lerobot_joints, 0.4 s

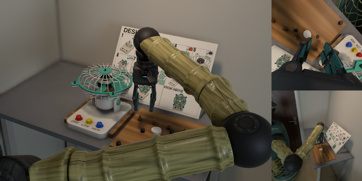R joints 142 71 53 120 -70 -95 33, 573 -393 939, 0 -1 -100, -21 98 -1, 39. Torso joints 429. Camera -397 -619 1543, 84 22 -49, 28 -96 4
{"j1.pos": 142.5, "j2.pos": 70.6, "j3.pos": 53.3, "j4.pos": 119.9, "j5.pos": -69.9, "j6.pos": -94.6, "j7.pos": 32.8, "grip.pos": 35, "t1.pos": 429.2}

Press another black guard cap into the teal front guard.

{"j1.pos": 140.1, "j2.pos": 71.8, "j3.pos": 50.4, "j4.pos": 122.0, "j5.pos": -73.7, "j6.pos": -90.5, "j7.pos": 33.3, "grip.pos": 35, "t1.pos": 429.2}
